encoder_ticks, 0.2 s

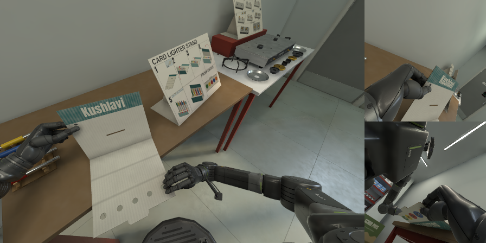R joints 32 37 -71 88 -2 79 44, 272 -15 1, -23 97 -1, -7 -1 100, 0, tips 16 43 124, 21 54 125, 4 53 125, -12 51 121, -28 50 109. L joints 0 48 8 115 114 -28 21, 477 251 138, 25 -96 -9, -96 -24 -13, 0, tips 19 -42 125, 25 -56 127, 5 -48 123, -10 -43 56, -22 -42 51. Torso joints 208. Base. Camera 136 -17 491, 64 -16 -75, -21 -98 3
2412,2473,1244,3045,2025,2949,2545,0,16,43,124,21,54,125,4,53,125,-12,51,121,-28,50,109,2043,2599,2137,3352,3344,1727,2291,0,19,-42,125,25,-56,127,5,-48,123,-10,-43,56,-22,-42,51,208,0,0,2048

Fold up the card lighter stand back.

2412,2472,1244,3044,2026,2948,2546,0,17,78,104,20,32,115,5,46,122,-11,45,118,-28,49,108,2034,2565,2158,3359,3355,1705,2239,0,16,-80,103,17,-27,113,5,-42,119,-11,-43,56,-21,-42,51,208,0,0,2048
